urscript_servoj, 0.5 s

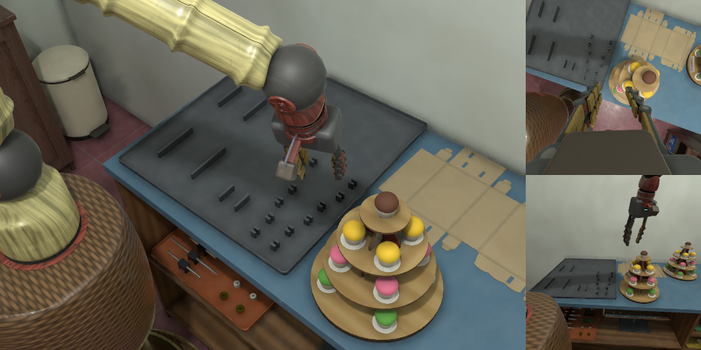R joints 60 2 21 96 24 59 -95, 379 -415 1166, 33 12 -94, 38 -92 1, 51. Torso joints 248. Base. Camera -144 -846 1899, 45 50 -74, 68 -73 -7
servoj([1.0496, 0.0363, 0.3616, 1.6818, 0.4125, 1.0367, -1.6538])
rq_move(157)
set_torso([0.248])
set_base([0.000, 0.000, 0.0000])

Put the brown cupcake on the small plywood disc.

servoj([1.0629, -0.0314, 0.3675, 1.7464, 0.4076, 1.0502, -1.6644])
set_base([0.000, 0.000, 0.0001])
